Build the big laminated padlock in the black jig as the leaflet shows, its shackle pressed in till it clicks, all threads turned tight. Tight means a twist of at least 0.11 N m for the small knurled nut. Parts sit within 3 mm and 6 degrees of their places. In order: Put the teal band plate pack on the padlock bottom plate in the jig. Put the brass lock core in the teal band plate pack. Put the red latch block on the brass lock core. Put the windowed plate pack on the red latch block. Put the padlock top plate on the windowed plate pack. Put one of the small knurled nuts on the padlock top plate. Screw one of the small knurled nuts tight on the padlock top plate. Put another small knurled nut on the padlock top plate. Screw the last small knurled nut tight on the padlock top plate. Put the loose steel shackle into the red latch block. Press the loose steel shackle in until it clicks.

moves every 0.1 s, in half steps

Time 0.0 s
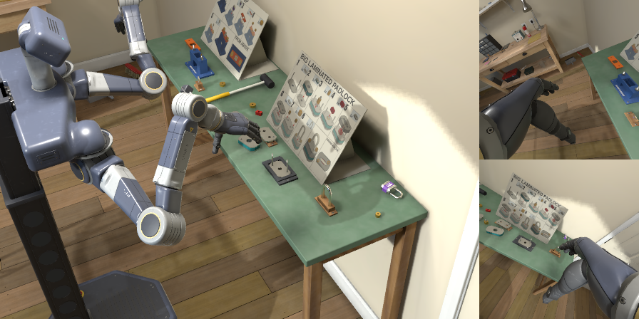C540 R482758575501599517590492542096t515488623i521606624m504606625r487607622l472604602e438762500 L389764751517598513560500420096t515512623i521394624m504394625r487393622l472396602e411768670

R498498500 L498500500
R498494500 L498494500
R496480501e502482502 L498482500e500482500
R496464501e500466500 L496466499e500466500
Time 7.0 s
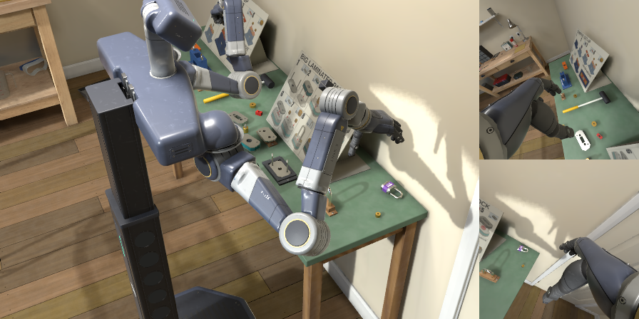C540 R571742546505599514590489543096t515488623i521606624m504606625r487607622l472604602e521745472 L480747723520597514550502413079t515501624i524409625m506405625r490459566l478461560e488766655

R523570469489490478500 L507566440519544497500t500488500i500505500m500512500e505566387
R525576465487488476500 L508574434521548497500t500495500i500505500m500505500e481578384
R525580465486488474500 L506580432521550497500t500495500i500503500m500505500e442596398
R525582467486488474500 L506584432519550497500t500492500i499504500m500504500r500500499
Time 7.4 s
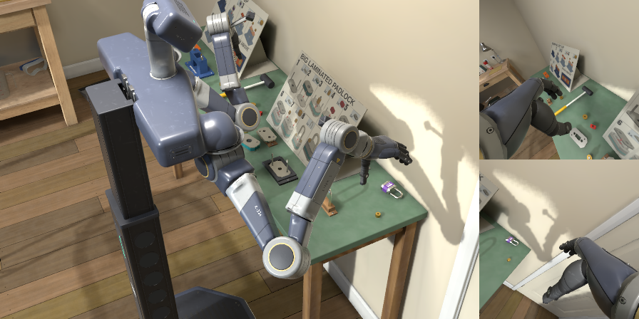C540 R578758538522597506583478552096t515488623i521606624m504606625r487607622l472604602e510761470 L483763709528594520516516403061t515492624i524416625m506415625r490460566l478461560e483783632

R525582469486488474500 L506584436514550500500t500499500i500501500m500502500r500501500
R527582468486488474500e427574513 L507586438507552505500t500493500i500505500m500504500r500500499
R527582466486486474500e427566517 L509586441501550508500t500502500i500499500m501500500r500500501
R527584466486486474500e430562524 L511588441494548513500i500499500e336550487
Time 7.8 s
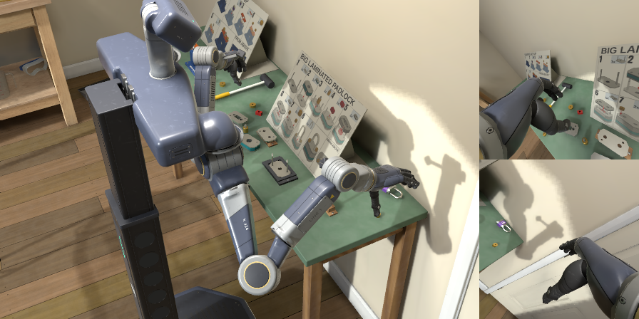C540 R585777530540592499572469562096t515488623i521606624m504606625r487607622l472604602e494778473 L486782695532593515479523405051t515485624i524420625m506419625r490460566l478461560e452803619

R525578469487488476500e437552527 L513592443489548517500m500498500e342530504
R520566473489490478500e450536523 L512594445487548518500
R515550480491492482500 L512594445487546518500
R510536485494496489500 L513596443487546518500
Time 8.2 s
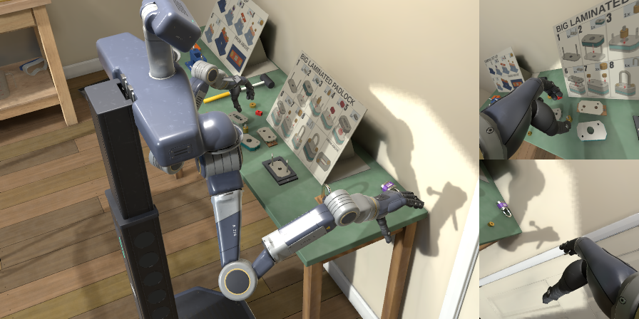C540 R591791524554584496561464570096t515488623i521606624m504606625r487607622l472604602e483786478 L488802682521598499444511418056t515489624i524418625m506418625r490460567l478461560e421807621

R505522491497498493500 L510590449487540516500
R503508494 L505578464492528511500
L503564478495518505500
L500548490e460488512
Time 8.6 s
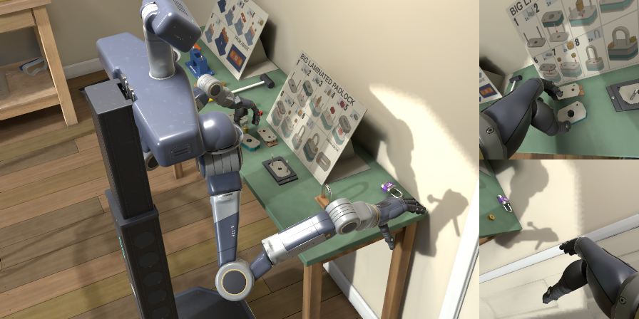C540 R592794523557582495559463572096t515488623i521606624m504606625r487607622l472604602e482787479 L490819673511599489426500433056t515489624i524418625m506418625r490460567l478461560e406804623

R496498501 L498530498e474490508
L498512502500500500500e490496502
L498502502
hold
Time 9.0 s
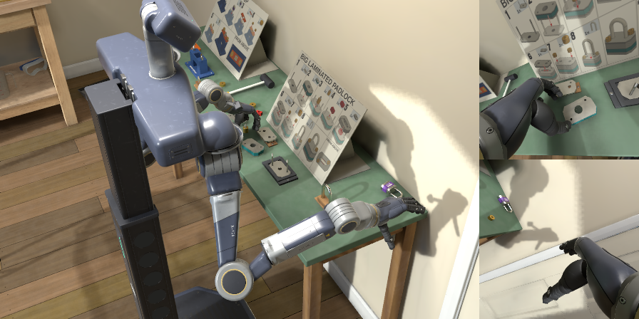C540 R592794523557582495559463572096t515488623i521606624m504606625r487607622l472604602e481787479 L490823673510599488425500433056t515489624i524418625m506418625r490460567l478461560e403802625

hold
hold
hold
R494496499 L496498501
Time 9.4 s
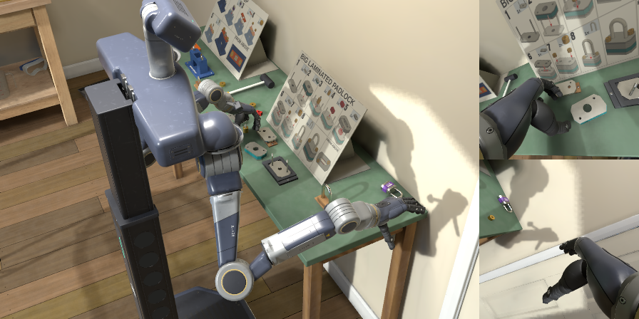C540 R592794523557582495559463572096t515488623i521606624m504606625r487607622l472604602e481787479 L490823673510599488425500433056t515489624i524418625m506418625r490460567l478461560e403802625

hold
hold
hold
L504498484504500503500
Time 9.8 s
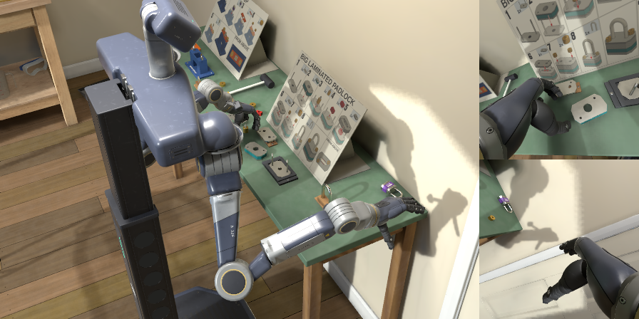C540 R592794523557582495559463572096t515488623i521606624m504606625r487607622l472604602e481787479 L490823673510599489426500433056t515489624i524418625m506418625r490460567l478461560e403802624

L513498468509500507500
L521498457513502510500
L524498451512502512500
L519500456511502510500
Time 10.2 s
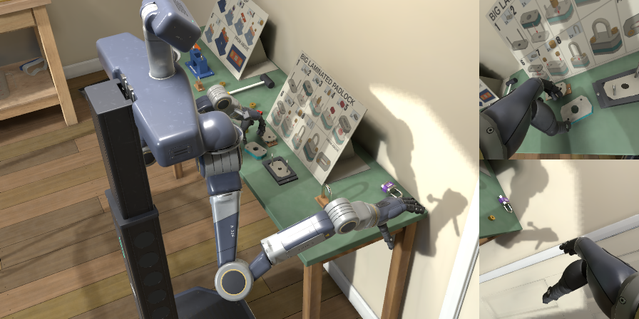C540 R592794523557582495559463571096t515488623i521606624m504606625r487607622l472604602e481787479 L494823663502600497425500434056t515489624i524418625m506418625r490460567l478461560e404803627

L515500470509500507500
L506500485
hold
hold
hold
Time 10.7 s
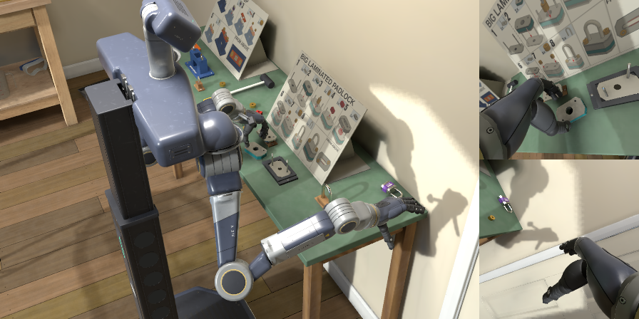C540 R592794523557582495559463572096t515488623i521606624m504606625r487607622l472604602e481787479 L496823660500600500425500434056t515489624i524418625m506418625r490460567l478461560e406803628

L498508500
L498520500500502500500
L498530500
L498536500
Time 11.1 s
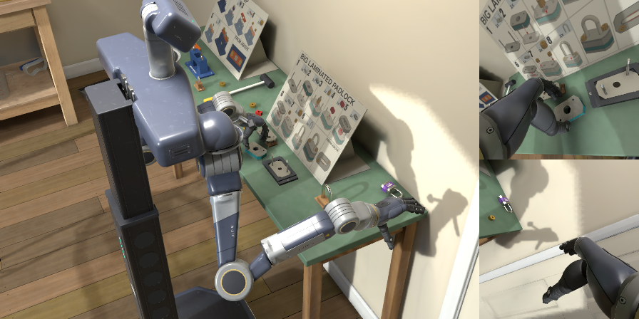C540 R592794523557582495559463572096t515488623i521606624m504606625r487607622l472604602e481787479 L496827660500600500424500434056t515489624i524418625m506418625r490460567l478461560e404803628

L500536502
L500532502
L498528500
L496522499
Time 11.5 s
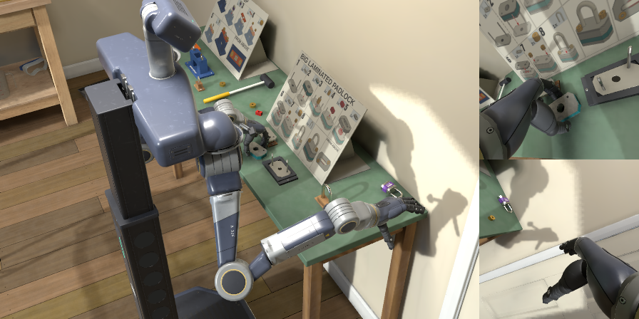C540 R592794523557582495559463572096t515488623i521606624m504606625r487607622l472604602e481787479 L496834660499600500424500434056t515489624i524418625m506418625r490460567l478461560e401802629

L498512500
L498506502
hold
L498502500
hold
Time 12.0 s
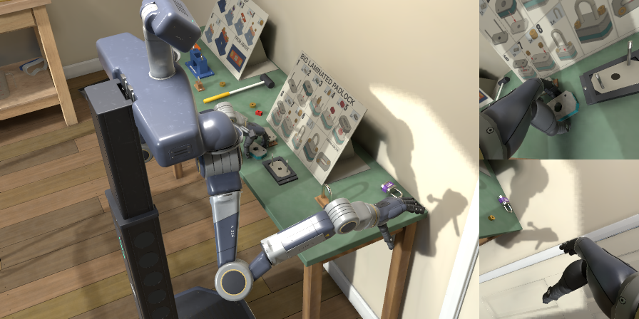C540 R592794523557582495559463571096t515488623i521606624m504606625r487607622l472604602e481787479 L496836660500600500425500434056t515489624i524418625m506418625r490460567l478461560e400801629

R498498502 L498502500498500500500
hold
hold
L498496500t500495500i500504500m501504500
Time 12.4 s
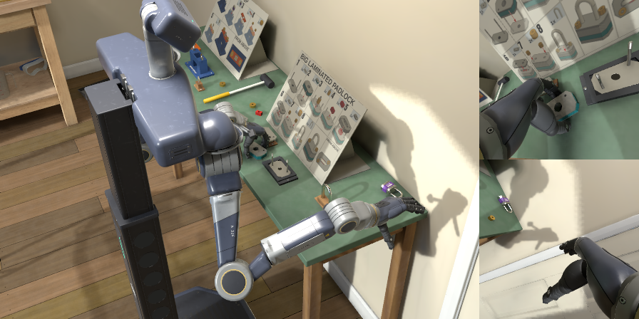C540 R592794523557582495559463572096t515488623i521606624m504606625r487607622l472604602e481787479 L496836660500600500425500434056t515489624i524418625m506418625r490460567l478461560e400801629

L498490500i500505500m500505500
L498488500t500495500i500505500m500505500
L498492500t500496500i500505500m500505500
Lt500496500i500501500m501500500
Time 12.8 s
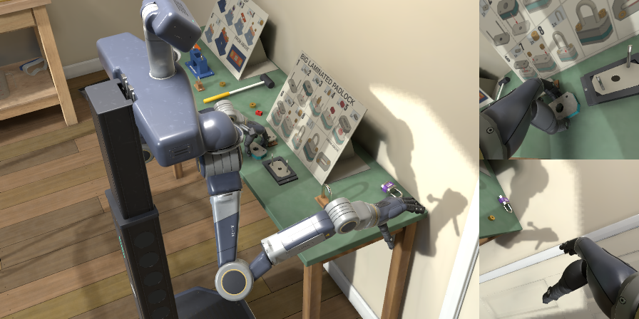C540 R592794523557582495559463572096t515488623i521606624m504606625r487607622l472604602e481787479 L496834660500600499425499434046t515484625i524423626m506423626r490460567l478461560e401802629

Lt500501500m500501500
Lt500492499i500504499m500504499r500500498l501500499
Lt501484497i499509499m499509498r500500497l501500497
Lt502478495i499512498m499511497r500500497
Lr500500497l500500497
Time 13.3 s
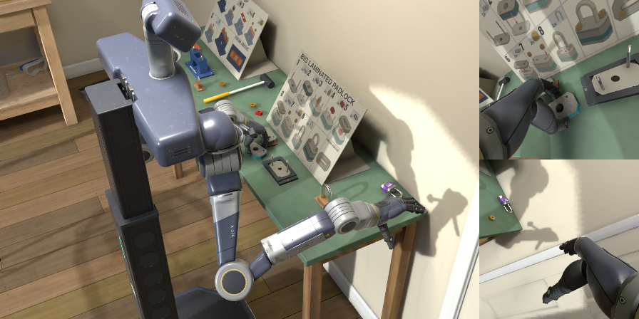C540 R592794523557582495559463572096t515488623i521606624m504606625r487607622l472604602e481787479 L496834660500600499424500434043t515481624i524424625m506424625r490460563l479461557e401802629

L496496499t502478495i499512498m500512497r500500497
L498482500r500500497l501499498
L498462502r500500497l501499498
L500438500
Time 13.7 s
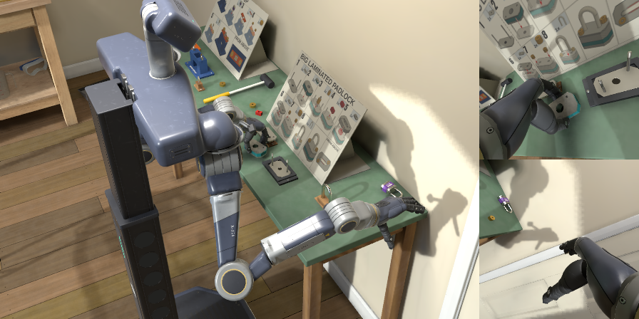C540 R592794523557582495559463572096t515488623i521606624m504606625r487607622l472604602e481787479 L496829660500600499425499434043t515482624i524424625m507424625r491460560l479460554e402802628

L501420494500502498500t501478495r500499497l500500498
L513416478500508500500
L530426460500512500500l500500498
L543444442500518500500
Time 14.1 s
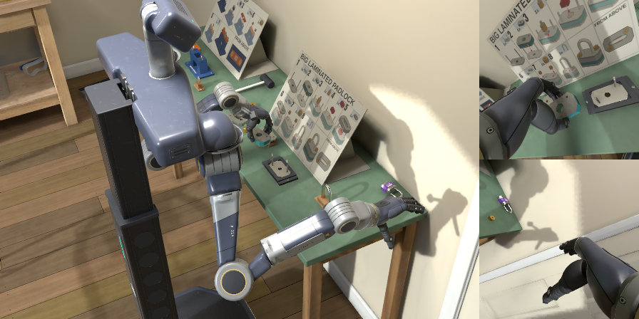C540 R592794523557582495559463572096t515488623i521606624m504606625r487607622l472604602e481787479 L501814654501600500420500440042t515482624i524424625m507424625r491459557l479460552e415806625

L551462433500522502500r499499499l500499499
L553474427500524502500
L553484427500522500500
L543500442498518498500r500499499
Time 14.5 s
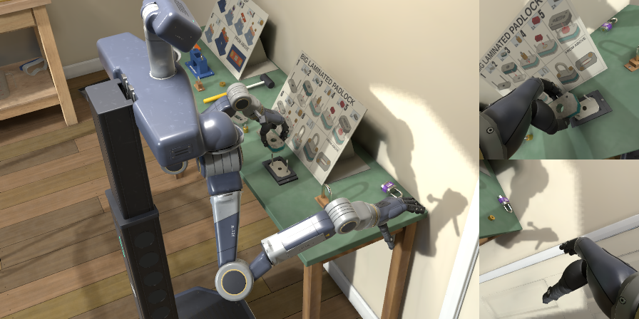C540 R592794523557582495559463571096t515488623i521606624m504606625r487607622l472604602e481787479 L513810639499600500411499454042t515482624i524424625m507424625r490458557l479459551e429807622

L528514460498514500500
L513522480
L503522494
L498512502500500498500
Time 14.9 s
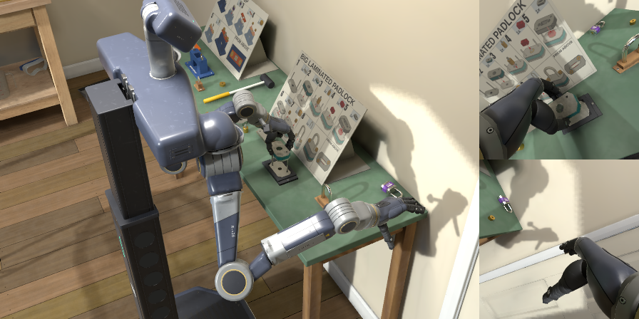C540 R592794523557582495559463572096t515488623i521606624m504606625r487607622l472604602e481787479 L516815635499600499409499458042t515482624i524424625m507424625r490458556l478459551e429807622

hold
L496496499
hold
hold
L498498502
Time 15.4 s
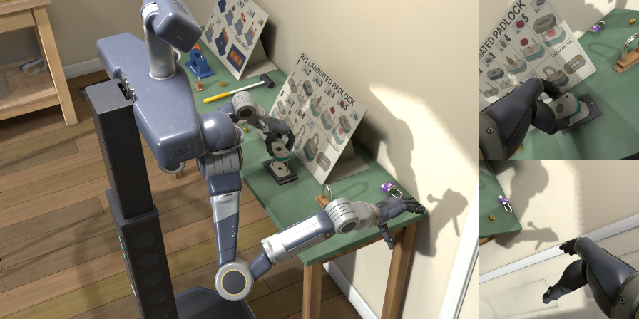C540 R592794523557582495559463571096t515488623i521606624m504606625r487607622l472604602e481787479 L516815635499600499409499458042t515482624i524424625m507424625r490458556l478459551e428807622

L500502502500498500500
L500506502
L498508500502498500500
L498508500
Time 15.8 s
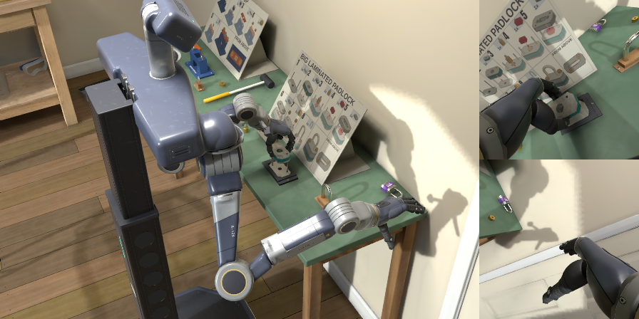C540 R592794523557582495559463572096t515488623i521606624m504606625r487607622l472604602e481787479 L516817635499600500410499457042t515482624i524424625m507424625r490458556l478459551e427807623

L498506500
L496502501
L496500501
hold
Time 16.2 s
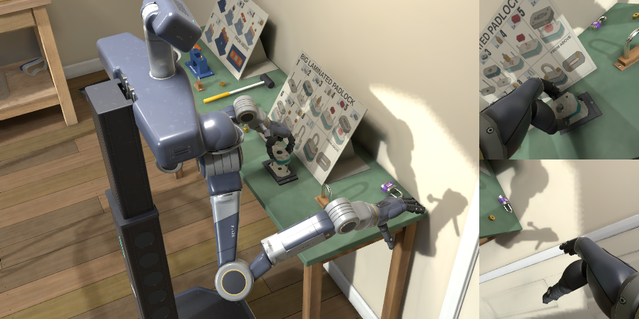C540 R592794523557582495559463572096t515488623i521606624m504606625r487607622l472604602e481787479 L516819635499600500410499457042t515482624i524424625m507424625r490458556l478459551e426807623

L498496500
hold
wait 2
L498500500
L498506502
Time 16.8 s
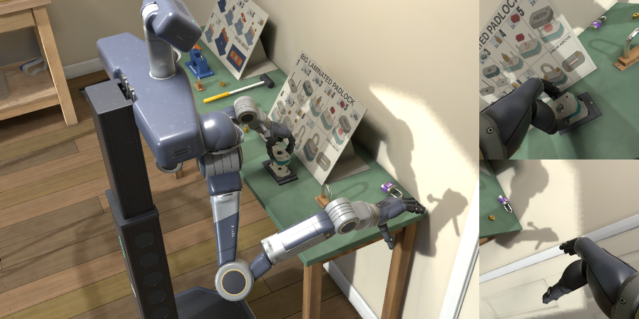C540 R592794523557582495559463572096t515488623i521606624m504606625r487607622l472604602e481787479 L516819635499600500410499457042t515482624i524424625m507424625r490458556l478459551e426807623

L496508501
L496508499
L496508499
L498508502
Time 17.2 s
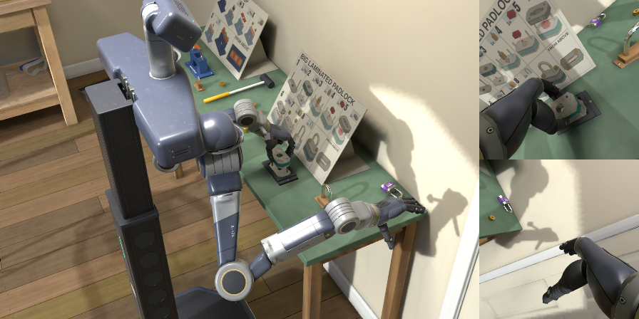C540 R592794523557582495559463572096t515488623i521606624m504606625r487607622l472604602e481787479 L516822635499600500410499457042t515482624i524424625m507424625r490458556l478459551e424807624

L498508502
L498506500
L498506500
L496506499
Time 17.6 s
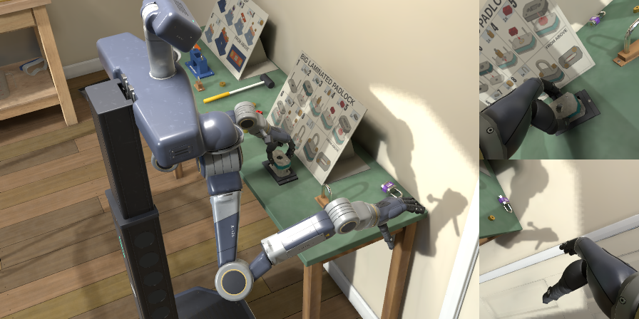C540 R592794523557582495559463572096t515488623i521606624m504606625r487607622l472604602e481787479 L516824635499600500410499457042t515482624i524424625m507424625r490458556l478459551e423807625

L496508501
L498508502
L498506502
L498506500
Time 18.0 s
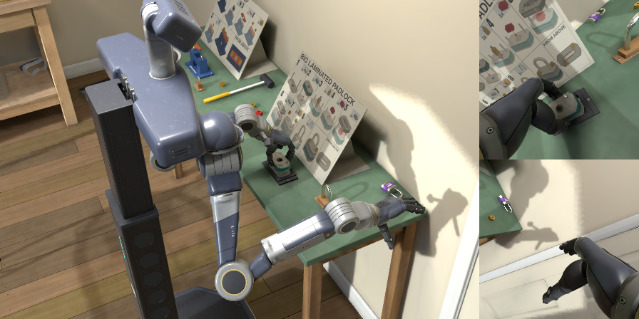C540 R592794523557582495559463572096t515488623i521606624m504606625r487607622l472604602e481787479 L516827635499600500410499457042t515482624i524424625m507424625r490458556l478459551e421807625

L496506499t503478495r500499500
L496506499
L498508500
L498508502
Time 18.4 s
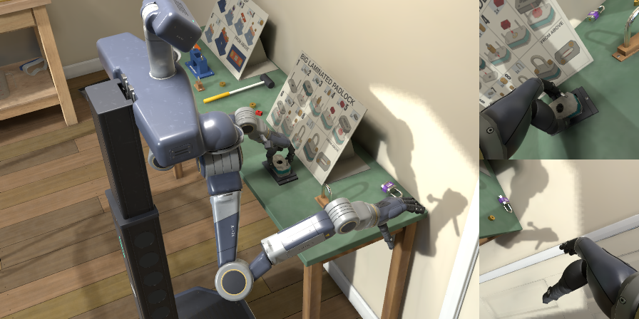C540 R592794523557582495559463572096t515488623i521606624m504606625r487607622l472604602e481787479 L516830635499600500410499457043t516482624i524424625m507424625r490457556l479459551e420807626

L498508502
L498506500
L496502499
hold
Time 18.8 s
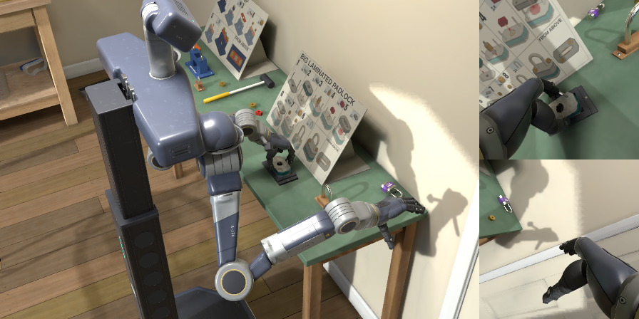C540 R592794523557582495559463572096t515488623i521606624m504606625r487607622l472604602e481787479 L516831635499600500410499457042t516482624i524424625m507424625r490457556l479459551e419806626

hold
L498502500t501481496i499510498m499510497
Lt500492499i500504500m500504499
Lt500501500i500499500m500499500
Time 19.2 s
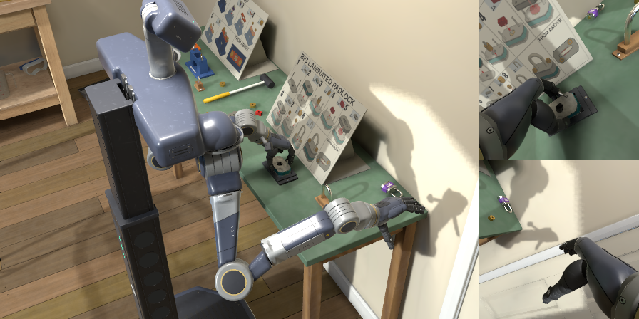C540 R592794523557582495559463572096t515488623i521606624m504606625r487607622l472604602e481787479 L516831635499600500410499457044t515482624i524423626m506423626r490457556l479459551e419806626

Lt500502500i500498500m500498500
Lt501503500i500497500m500497500
Lt501504500i500496500m500496500
Lt500508500i500493500m500493500r500502503l500500502
Lt499506500i500495500m500495500r500503504l500501503
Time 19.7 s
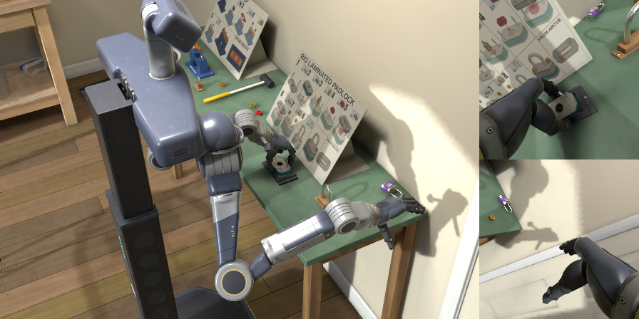C540 R592794523557582495559463571096t515488623i521606624m504606625r487607622l472604602e481787479 L516831635499600500410499457055t516488624i524418626m507418626r490458557l478459552e419806626

Lr500502506l501502506
Ll500502505
Lr500500504l500500503
Ll500500502
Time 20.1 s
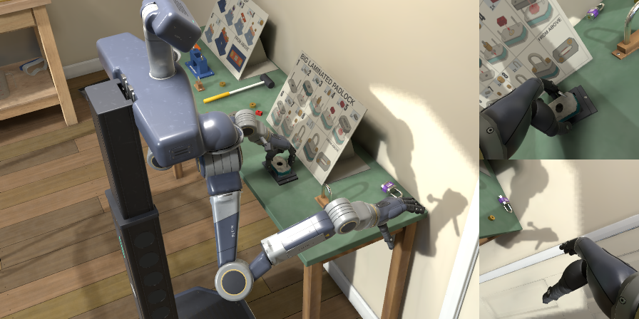C540 R592794523557582495559463571096t515488623i521606624m504606625r487607622l472604602e481787479 L516831635499600500410499457061t515491624i524415626m507415626r490460564l478460558e419806626

Lr500500502
Lr500500502
Ll500500501
L498498502t500497500i500502500m500503500
L498484502t500489500i500510500m500511500
L498464502t500488500i500511500m500512500
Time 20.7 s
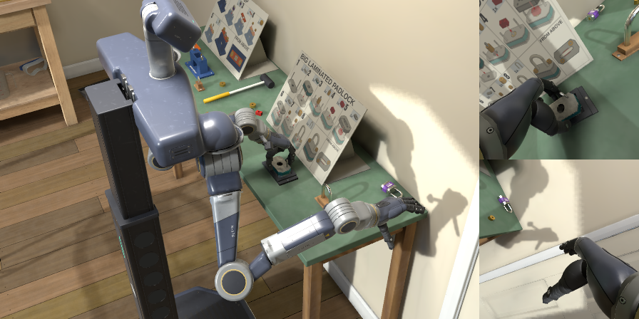C540 R592794523557582495559463572096t515488623i521606624m504606625r487607622l472604602e481787479 L516829635499600500410499457048t515485625i524421626m507422626r490460566l478461559e420807626

L493442505502498498500t500489500i500511500m500507500
L490424515505498497500t500497500m500499500
L476428537513494492500t500497500
L462444565524488487500t500496499i499503499m500505499
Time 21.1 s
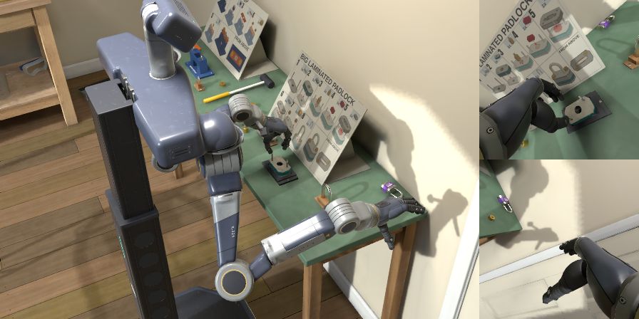C540 R592794523557582495559463571096t515488623i521606624m504606625r487607622l472604602e481787479 L513815641504600508412507454036t515478624i524430626m507424626r490460566l478461559e423807624

L451464584527486484500t500499500i500500499m500503500e434490533
L448478591527484482500t500496499i500502499m500502499
L448488593520484487500t501488497i500505499m500504498r500500497l501500498
L449496596509484493500t500499500i500499501m500502500r499500500l501500500
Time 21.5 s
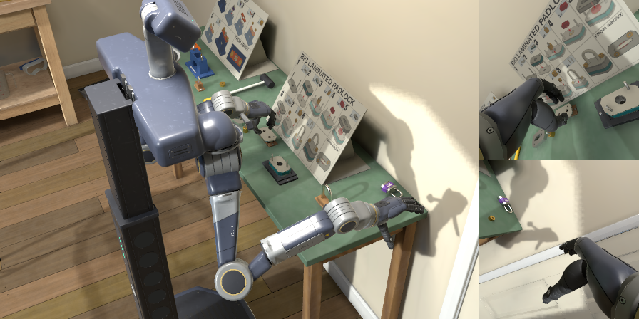C540 R591794523557582495559463572096t515488623i521606624m504606625r487607622l472604602e481787479 L503810661512596525419524446023t516469623i524434624m507430624r490460565l479461558e407804631

L451502596496484497500t499505501r500500501
L453506598485484504500
L455512594478484509500
L460516589474486510500
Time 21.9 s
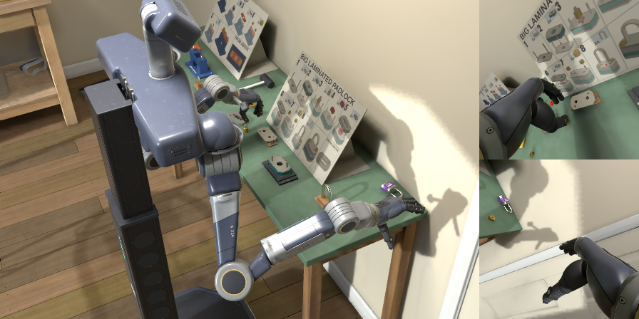C540 R592794523557582495559463571096t515488623i521606624m504606625r487607622l472604602e481787479 L493812682506599514426514434032t515477624i524430626m507430625r490460566l479461559e410805625

L464522576474488510500
L471532558479492507500
L480536539487494506500
L487534518
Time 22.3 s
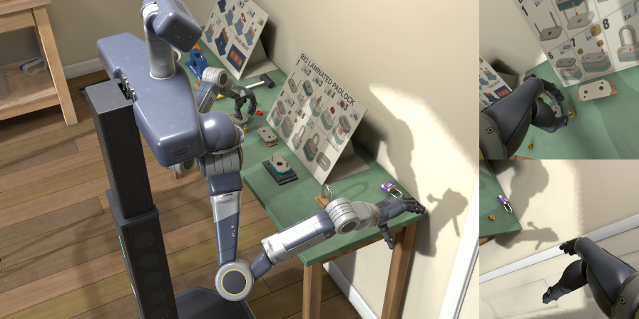C540 R592794523557582495559463572096t515488623i521606624m504606625r487607622l472604602e481787479 L488819693500600500430500429032t515477624i524430626m507430625r490460566l479461559e433807619

L493526505
L496512499500500500500
hold
L500500500
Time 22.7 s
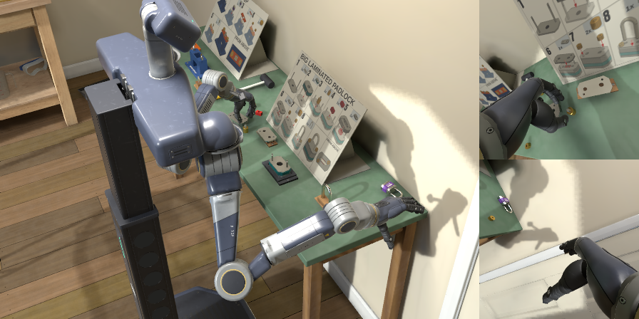C540 R592794523557582495559463572096t515488623i521606624m504606625r487607622l472604602e481787479 L487822693500600500429500429032t515477624i524430626m507430625r490460566l479461559e430807620

hold
hold
L498510500
L498522500
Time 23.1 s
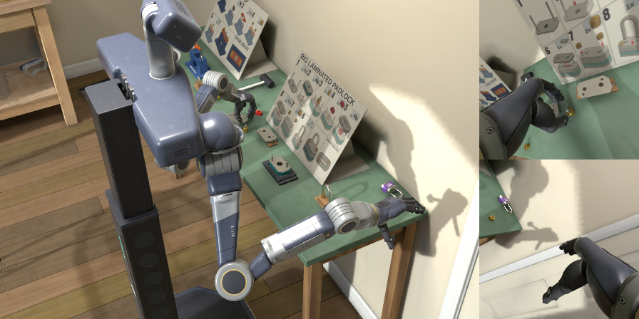C540 R592794523557582495559463572096t515488623i521606624m504606625r487607622l472604602e481787479 L487824693500600500429500429032t515477624i524430626m507430625r490460566l479461559e429807620

L498532502
L498536502
L498534500
L498526500e464496509
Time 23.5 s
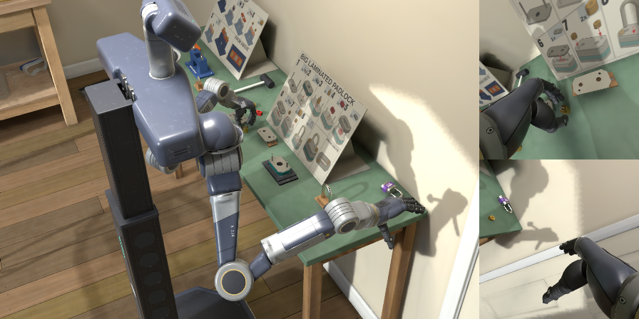C540 R592794523557582495559463572096t515488623i521606624m504606625r487607622l472604602e481787479 L487831693500600500429500429032t515477624i524430626m507430625r490460566l479461559e421807621

L498518500e474498508
L498510500
L498504502
hold
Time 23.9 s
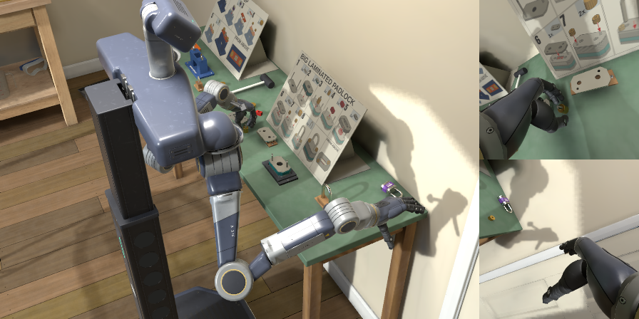C540 R592794523557582495559463572096t515488623i521606624m504606625r487607622l472604602e481787479 L487833693500600500429500429032t515477624i524430626m507430625r490460566l479461559e418806622

L498500500
hold
hold
Lt500496500i500505500m500504500
